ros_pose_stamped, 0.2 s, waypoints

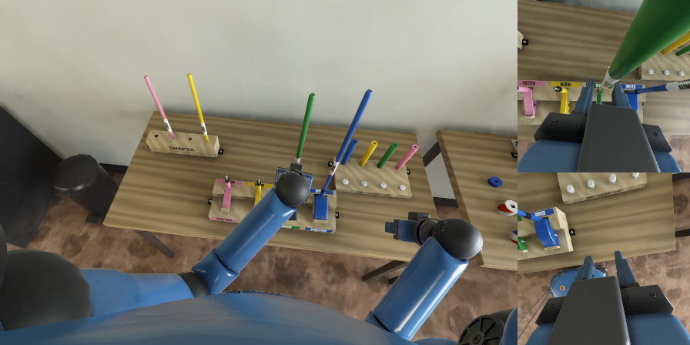R 377 -350 188, 41 0 -91, 0 -100 0, 41. L 510 -54 201, 64 -8 -76, -13 -99 0, 35. Base. Camera 98 8 872, 52 6 -85, 11 -99 0
right_pose: {position: {x: 0.3771, y: -0.3500, z: 0.1883}, orientation: {x: -0.978, y: -0.001, z: -0.208, w: 0.001}}
right_gripper: {position: 0.0405}
left_pose: {position: {x: 0.5101, y: -0.0543, z: 0.2007}, orientation: {x: 0.936, y: -0.062, z: 0.345, w: 0.020}}
left_gripper: {position: 0.0349}
base: {forward: 0.0000, left: 0.0000, turn_left: 0.000}

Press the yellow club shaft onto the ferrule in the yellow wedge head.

right_pose: {position: {x: 0.3771, y: -0.3509, z: 0.1875}, orientation: {x: -0.978, y: -0.001, z: -0.208, w: 0.001}}
left_pose: {position: {x: 0.4996, y: -0.0504, z: 0.2057}, orientation: {x: 0.937, y: -0.062, z: 0.342, w: 0.022}}
base: {forward: -0.0003, left: 0.0000, turn_left: 0.000}
